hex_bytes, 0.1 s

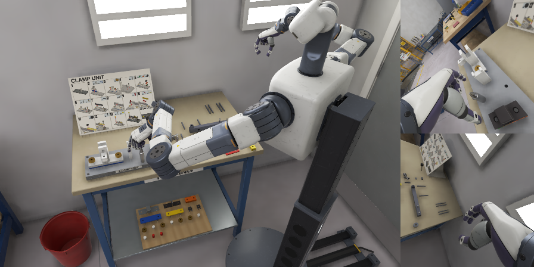R 331 629 1426, 0 100 1, -85 0 53, 36, tips 15 21 124, 24 72 125, 6 72 125, -10 40 66, -22 39 59. L -254 903 997, -4 100 -2, 95 4 32, 66, tips 15 9 124, 15 -101 124, 6 -44 75, -10 -40 66, -21 -39 59. Base. Camera 1015, 1 63 77, 100 -2 0

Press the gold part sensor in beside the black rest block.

800800800800800800A0A80080080080080080080080080080080080080080080080984F7887FF80183A8788017ED7E580C81F7D8800800800800800800800800800800800800
